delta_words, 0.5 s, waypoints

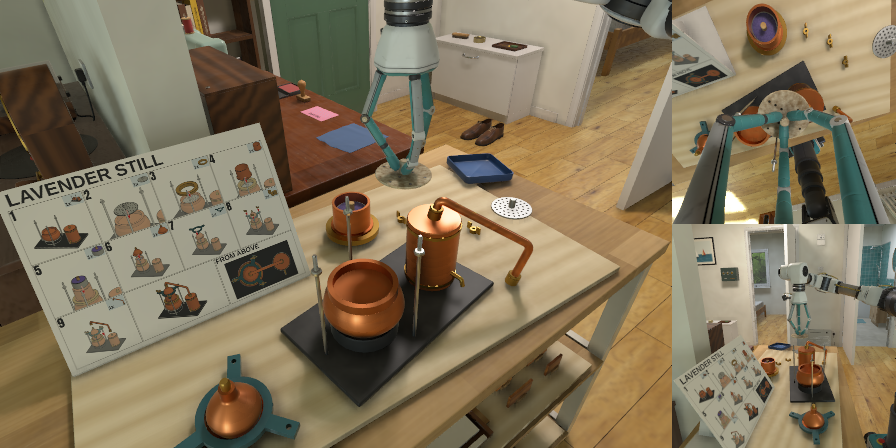R 83 314 584, 0 100 0, 95 0 -31, 8, tips 0 -9 198, 9 6 198, -9 5 199. Base. Camera 1329, -4 58 81, 100 7 0

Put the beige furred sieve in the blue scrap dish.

R right 114 away 182 tipaway 0 open 5t500516494i478488490m523487489 B500500500
